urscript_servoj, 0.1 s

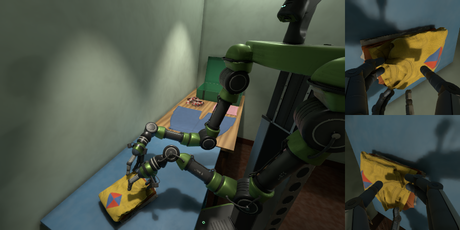R joints 11 8 99 61 -71 118, 612 -166 81, 31 39 -87, -55 -67 -50, 48, tips 0 -51 146, 12 13 147, -12 14 147. L joints -37 11 100 -43 -65 -121, 589 -47 94, 41 -10 -91, 88 29 36, 76, tips 0 47 145, 12 -46 147, -12 -46 147. Torso joints 579. Base. Camera 562 486 742, -20 -87 -46, -98 22 2
servoj([0.1851, 0.1443, 1.7295, 1.0599, -1.2434, 2.0526]) # right
rq_move(159) # right
set_thumb([0.000, -0.051, 0.146]) # right
set_index([0.012, 0.013, 0.147]) # right
set_middle([-0.012, 0.014, 0.147]) # right
servoj([-0.6457, 0.1954, 1.7533, -0.7540, -1.1379, -2.1079]) # left
rq_move(102) # left
set_thumb([0.000, 0.047, 0.145]) # left
set_index([0.012, -0.046, 0.147]) # left
set_middle([-0.012, -0.046, 0.147]) # left
set_torso([0.579])
set_base([0.000, 0.000, 0.0000])

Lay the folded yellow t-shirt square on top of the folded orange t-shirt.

servoj([0.1859, 0.1494, 1.6979, 1.0844, -1.2451, 2.0145]) # right
rq_move(158) # right
set_thumb([0.000, -0.052, 0.146]) # right
servoj([-0.6387, 0.1878, 1.7492, -0.7355, -1.1104, -2.1216]) # left
set_base([0.000, 0.000, 0.0002])
